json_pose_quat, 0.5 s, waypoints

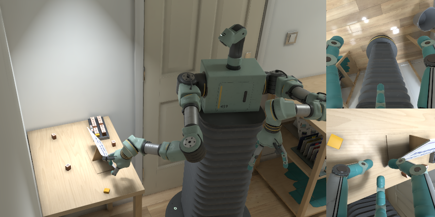R 183 -568 78, -38 -35 -86, -91 32 27, 35, tips 0 -26 147, 22 13 147, -22 13 147. L 487 21 358, 0 0 -100, 50 -87 0, 142, tips 0 82 147, 71 -41 147, -71 -41 147. Base. Camera 1576 -553 1361, -82 12 -56, 12 99 4
{"right": {"position": [0.183, -0.568, 0.078], "rotation": [0.266, 0.583, -0.767, 0.028], "gripper": 0.035, "thumb": [0.000, -0.026, 0.147], "index": [0.022, 0.013, 0.147], "middle": [-0.022, 0.013, 0.147]}, "left": {"position": [0.487, 0.021, 0.358], "rotation": [0.000, 0.966, 0.259, -0.002], "gripper": 0.142, "thumb": [0.000, 0.082, 0.147], "index": [0.071, -0.041, 0.147], "middle": [-0.071, -0.041, 0.147]}, "base": [0.000, 0.000, 0.000]}

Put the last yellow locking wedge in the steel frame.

{"right": {"position": [0.267, -0.606, 0.049], "rotation": [0.351, 0.755, -0.529, 0.164]}, "left": {"position": [0.486, 0.021, 0.358]}, "base": [0.000, 0.000, 0.001]}
